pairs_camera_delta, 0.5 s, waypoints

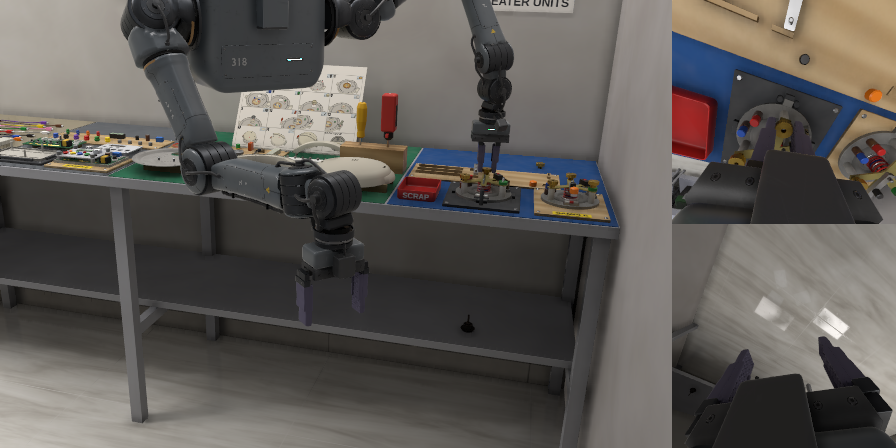R -6 148 1176, -2 94 34, -86 15 -48, 94. L 403 -152 1829, -2 94 34, 99 6 -10, 25. Base. Camera 531, 2 -94 -34

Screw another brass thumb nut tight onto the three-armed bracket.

R: position x=+0 y=+0 z=+0 | L: position x=+1 y=-2 z=-1 grip=+10 | base forward=+0 left=+0 turn_left=+0.0
